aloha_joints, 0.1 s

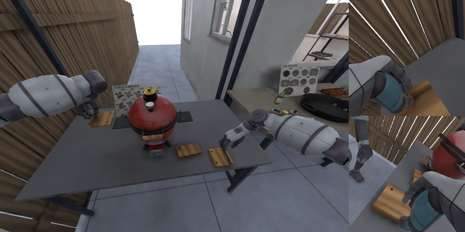R joints 87 50 -84 83 114 -69 -87, 681 -239 90, 1 1 -100, -32 95 1, 32, tips 22 32 153, 33 85 154, 9 84 154. L joints 88 73 -71 101 55 -114 131, 610 607 265, 0 1 -100, 33 -95 -1, 8, tips 22 -44 152, 34 -72 154, 10 -72 154. Torso joints 494. Base. Head 12 41. Camera 189 16 729, 74 15 -66, 20 -98 0
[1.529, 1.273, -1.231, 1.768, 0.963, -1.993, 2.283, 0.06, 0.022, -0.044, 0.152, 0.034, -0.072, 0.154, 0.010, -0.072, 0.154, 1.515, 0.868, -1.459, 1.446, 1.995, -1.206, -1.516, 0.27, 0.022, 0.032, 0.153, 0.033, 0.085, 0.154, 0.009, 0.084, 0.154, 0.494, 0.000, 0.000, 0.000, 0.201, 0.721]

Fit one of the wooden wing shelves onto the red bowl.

[1.668, 1.251, -1.362, 1.787, 1.026, -2.018, 2.335, 0.00, 0.025, -0.075, 0.139, 0.031, -0.058, 0.148, 0.008, -0.056, 0.146, 1.515, 0.869, -1.458, 1.448, 1.995, -1.206, -1.516, 0.29, 0.022, 0.030, 0.153, 0.033, 0.085, 0.155, 0.009, 0.085, 0.154, 0.494, 0.000, 0.000, 0.000, 0.199, 0.721]
